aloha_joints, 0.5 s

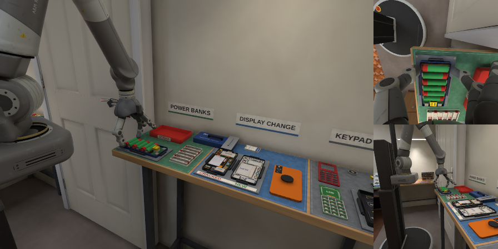R joints 34 13 31 139 -22 33 -10, 409 -29 38, 3 1 -100, 99 16 3, 74, tips 0 -50 176, 30 125 157, 0 47 178, -30 125 157. Torso joints 761. Base. Camera -101 -705 406, 75 56 -35, 61 -79 2
[0.595, 0.231, 0.535, 2.428, -0.378, 0.579, -0.178, 0.48, 0.000, -0.050, 0.176, 0.030, 0.125, 0.157, 0.000, 0.047, 0.178, -0.030, 0.125, 0.157, 0.761, 0.000, 0.000, 0.000]

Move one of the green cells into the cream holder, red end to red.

[0.596, 0.231, 0.536, 2.428, -0.377, 0.579, -0.179, 0.31, 0.000, -0.042, 0.176, 0.030, 0.125, 0.157, 0.000, 0.037, 0.178, -0.030, 0.125, 0.157, 0.761, 0.000, 0.000, 0.000]
